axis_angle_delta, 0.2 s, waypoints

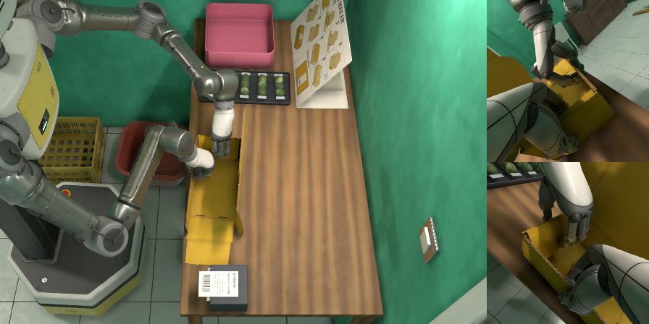R 529 15 839, -28 -2 -96, 94 20 -27, 0, tips 17 41 133, 23 57 134, 7 56 134, -11 50 130. L 608 116 839, 10 -8 -99, 4 100 -7, 35, tips 15 -30 134, 25 -82 136, 7 -81 136, -11 -78 132. Base. Camera 668 -899 2418, 1 52 -85, 100 4 4

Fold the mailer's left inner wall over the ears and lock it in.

right position: -0.1 0.0 -0.5; rotation: -0.11 0.95 0.30 0.9; gripper: 0.0; thumb: 0.7 2.7 -1.2; index: -0.2 -1.4 -0.6; middle: -0.1 -0.7 -0.3; ring: 0.0 0.0 0.0
left position: -0.1 0.4 1.1; rotation: 0.94 0.20 0.27 2.8; gripper: 1.8; thumb: 0.0 -0.7 -0.2; index: -0.1 1.2 -0.2; middle: 0.0 0.8 -0.2; ring: 0.0 0.3 0.0
base: 0.0 0.0 0.0
